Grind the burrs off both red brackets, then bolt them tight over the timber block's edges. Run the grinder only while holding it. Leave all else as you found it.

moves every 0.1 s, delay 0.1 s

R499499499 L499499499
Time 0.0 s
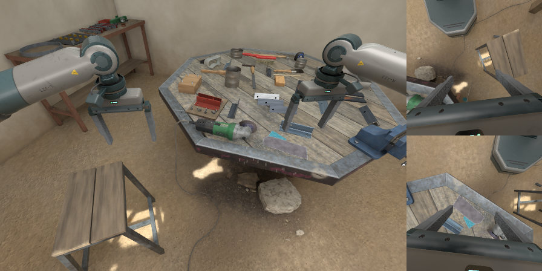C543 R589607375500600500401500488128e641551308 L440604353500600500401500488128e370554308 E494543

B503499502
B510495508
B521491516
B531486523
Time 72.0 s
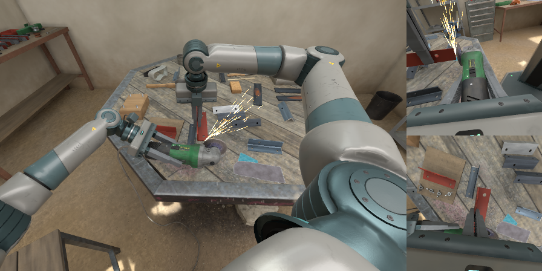C544 R492613381499599511600500505003e577552371 L480626352585551490489500401060e395592277 E461544

R498498503
R499497512
R499496521
R499494527
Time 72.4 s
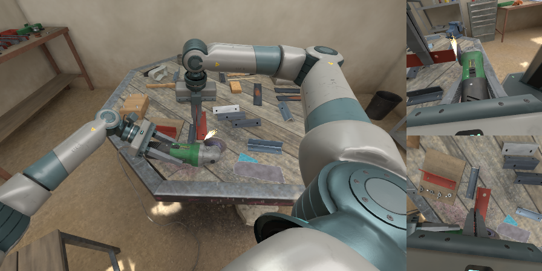C544 R491613385499600510600501505003e577552371 L480625353586551493491500400060e394592277 E461544

R499494527
R500495519
hold
R500496502
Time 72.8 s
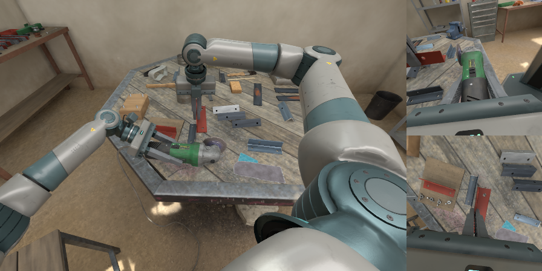C544 R491613392499600510600501505003e576552371 L480626353586551492491500400060e394592277 E461544

hold
hold
hold
hold
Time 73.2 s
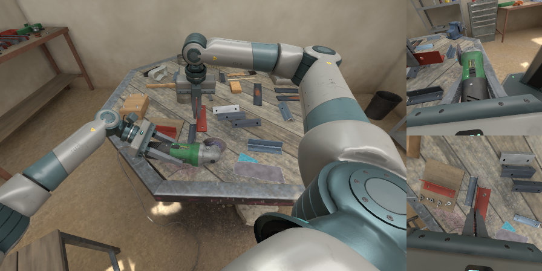C544 R491612393499599510600501504003e576552371 L480625353586551492491500400060e394592277 E461544

hold
hold
hold
hold
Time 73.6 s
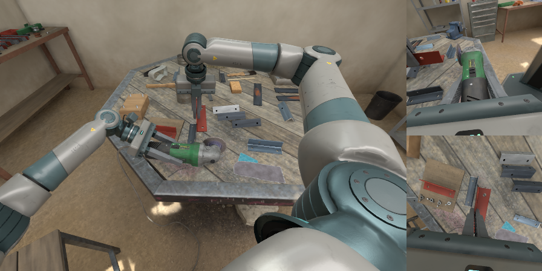C544 R491612393499599510600501504003e575552371 L480625353586551492491500400060e394592277 E461544

hold
hold
hold
hold
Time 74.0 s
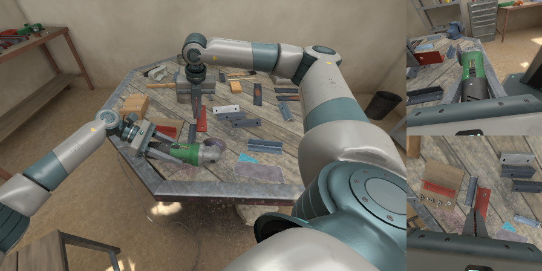C544 R491612393499599510600501504003e575552371 L480625353586551492491500400060e394592277 E461544

hold
hold
hold
hold
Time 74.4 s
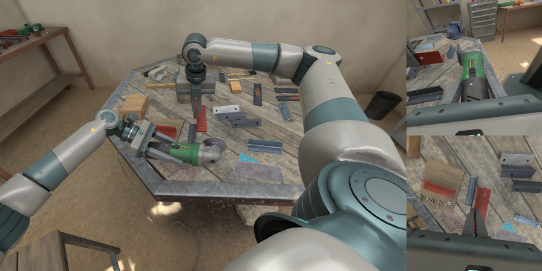C544 R491612393499599510600501504003e575552371 L480625353586551492491500400060e394592277 E461544

R501497498500490499500
R502497498501479498500e500497500 Le503502501
R504497498501461496500
R505497498501447494500
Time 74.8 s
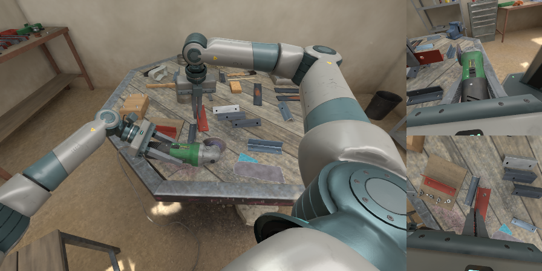C544 R491612393499599510597499524003e576552371 L480625353586551492491500400060e394592277 E461544

R507497498501436493500
R507497498502431493500
R508497498502428492500e506498498 Le503502501
R508497498502427492500e505497498
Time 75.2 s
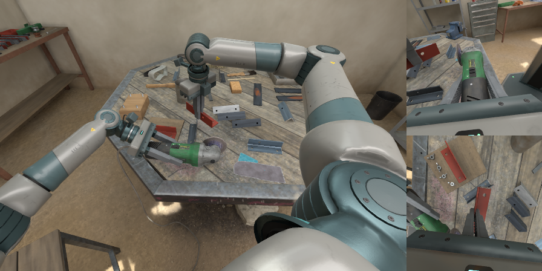C544 R494612393498599511555492583003e578552370 L480625353586551492491500400060e394593277 E461544

R507497498502426491500e506497498
R507497498501426491500e506498498
R507498499501426491500e506499498
R508497499501426491500e505498498
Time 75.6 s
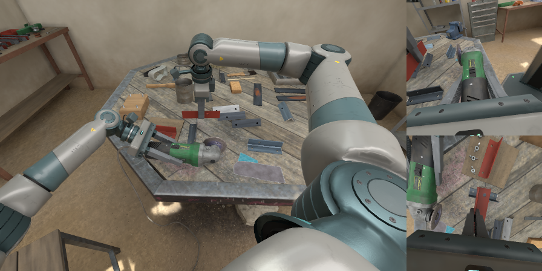C544 R496612393499599511475489596003e581550370 L480626353586551492491500400060e394593277 E461544

R508497499502426492500
R507497498502427492500
R507499497502429492500
R506502496502435492500
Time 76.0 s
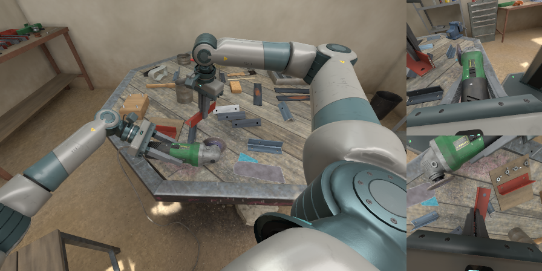C544 R498612393498599512412493547003e583550368 L480625353586551492491500400060e394593277 E461544

R505509492502448493500
R504516488501463495500
R503520482501478497500
R502520479
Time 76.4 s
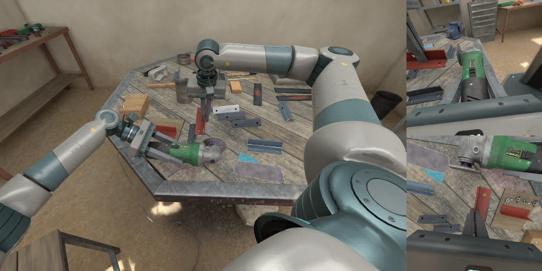C544 R500617390498599512400499499003e585552368 L480625353586551492491500400060e394593277 E461544

R501515479e502503500
R501509480
R500502484500499500500
R500500487
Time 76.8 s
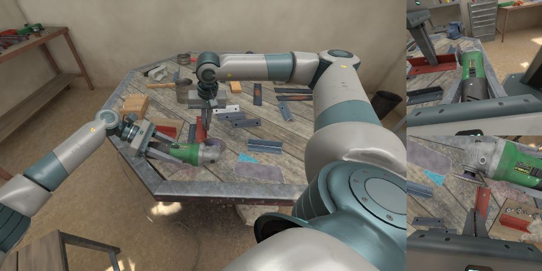C544 R500622384498599513400499496003e586553367 L480625353586551492491500400060e394593277 E461544

R500499491
R500498492
R500498494
hold
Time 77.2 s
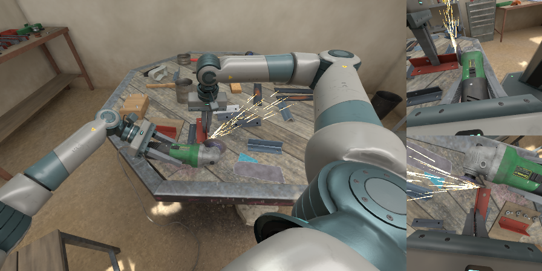C544 R501622383498599513400499495003e586553367 L480626352585551490489500401060e395593277 E461544

hold
hold
hold
hold
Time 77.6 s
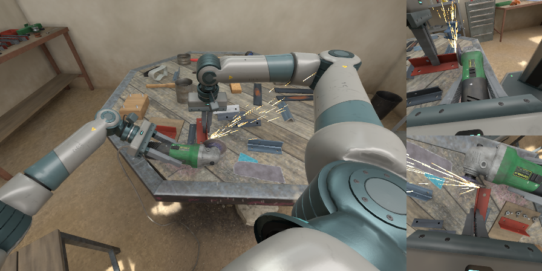C544 R501622383498599513400499494003e586553367 L480626352585551490489500401060e395592277 E461544

hold
R499497496
hold
R499496496
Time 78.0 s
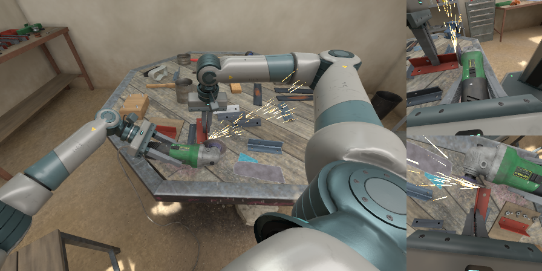C544 R501622383498599513400499495003e586553367 L480626352585551490489500401060e395592277 E461544

R499495496
R499495496
R499495496
R499495496
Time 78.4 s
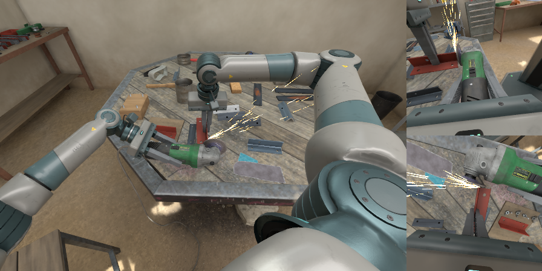C544 R501621383498599513400499494003e586553367 L480626352585551490489500401060e395592277 E461544

R499495495
R499495495
R500495495
R500495496
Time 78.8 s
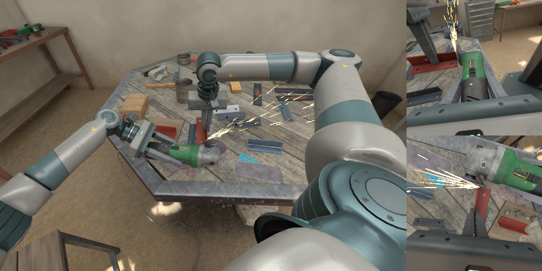C544 R501620383498599513400499494003e586553367 L479626352585551490488500401060e395592277 E461544

R499495496
R499494495
R499494495
hold
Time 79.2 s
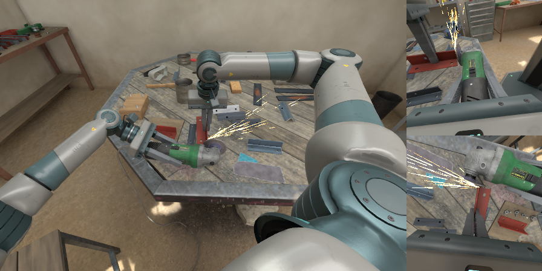C544 R501619382498599513400499495003e586552367 L480626352585551490488500401060e395592277 E461544

R499495496
R499495496
R499495496
R499495495
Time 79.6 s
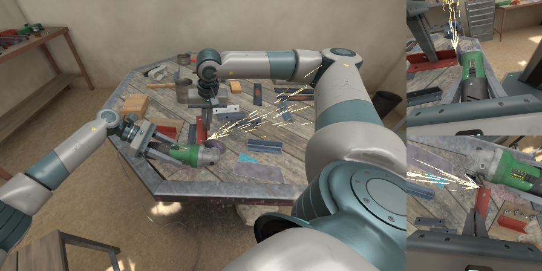C544 R501618382498599513400499495003e586552367 L480626352585551490488500401060e395592277 E461544

R499495495
R499495495
R499495496
R499494496
